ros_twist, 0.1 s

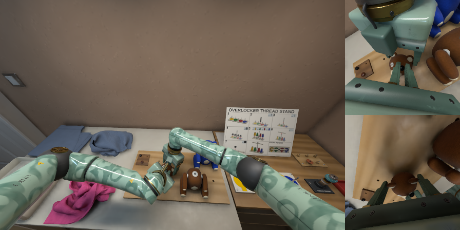R 454 34 66, -15 18 -97, -75 -66 0, 78. L 418 45 88, 63 -18 -75, -61 -72 -34, 12. Base. Camera 139 4 658, 79 4 -61, 5 -100 0

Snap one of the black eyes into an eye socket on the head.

right_twist: {linear: {x: 0.000, y: 0.000, z: 0.000}, angular: {x: 0.00, y: 0.00, z: 0.00}}
right_gripper: {position: 0.077}
left_twist: {linear: {x: -0.018, y: 0.003, z: 0.023}, angular: {x: 0.00, y: 0.00, z: 0.00}}
left_gripper: {position: 0.000}
cmd_vel: {linear: {x: 0.000, y: 0.000}, angular: {z: 0.00}}
